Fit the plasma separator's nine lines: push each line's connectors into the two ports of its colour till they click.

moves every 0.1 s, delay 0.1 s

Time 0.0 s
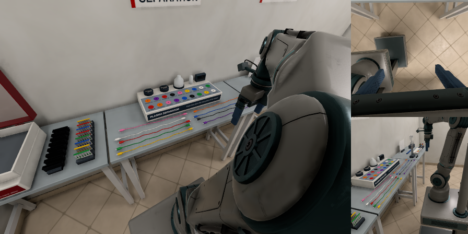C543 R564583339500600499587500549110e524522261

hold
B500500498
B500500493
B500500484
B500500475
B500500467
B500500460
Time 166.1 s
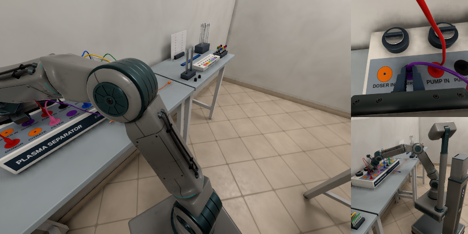C543 R361586343449577538560500580011e477532305

R499513501
R499515501
R499515501
R499511501
R500506501
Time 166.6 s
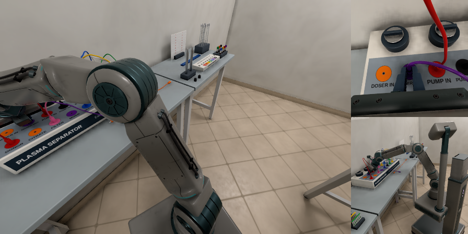C543 R361588343448576539560500580011e477532305

R500502500
R500500500
R500498500
hold
hold
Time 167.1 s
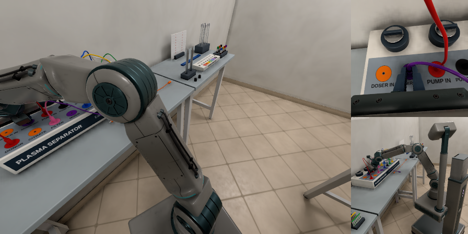C543 R361588342450577538560500580011e477532305

R500500500
R500501500500500500510
hold
hold
hold
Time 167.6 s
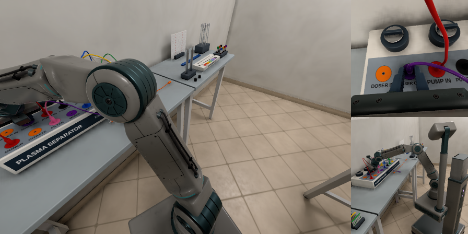C543 R361588342450578538560500580021e476532305

R503500497500500500503
R518497487500498497500
R534494475500497495500
R544491468500496493500
R546493467500496491500
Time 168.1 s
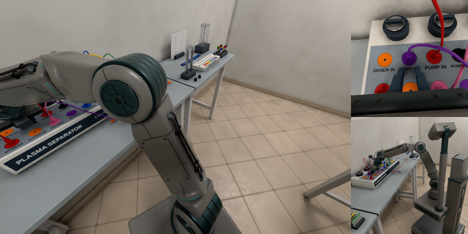C543 R372586334453580537557496582024e486527299

R546494466499495489500
R549495467499494487500
R552497474499492484500
R556499484499491482500
R558502499499491481500
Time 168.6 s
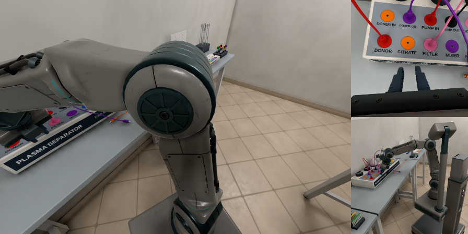C543 R397584320469590531545485588024e501521286

R558504512499491481500
R555505525499491481500
R552506532499491482500
R546506539499491482500
R540506545499492481500
